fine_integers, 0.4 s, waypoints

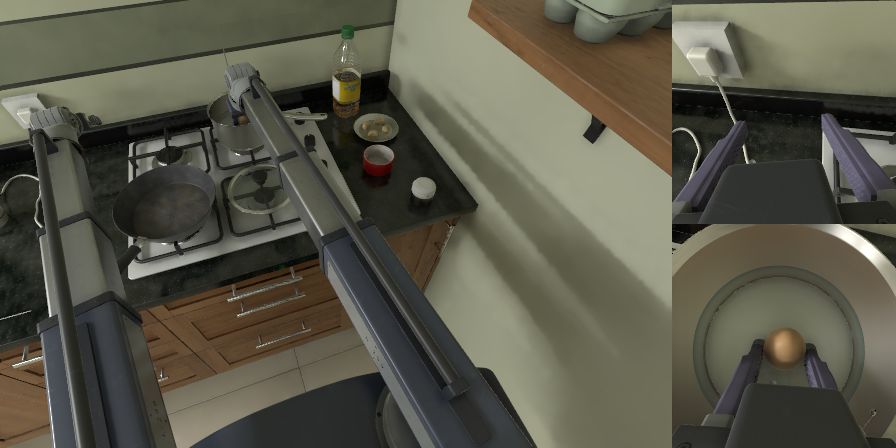R 929 -52 70, 45 6 -89, 13 -99 0, 41. L 967 366 145, 80 17 -57, 21 -98 0, 80. Camera 31 -24 735, 56 -20 -80, -33 -94 0
92949,-5200,6981,-30166,-2008,-7310,4081,96687,36591,14547,-26878,-2790,-14050,8000

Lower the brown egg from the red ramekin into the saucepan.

92903,-5251,6840,-30163,-2005,-7315,3847,96620,36525,14508,-26869,-2791,-14064,8000
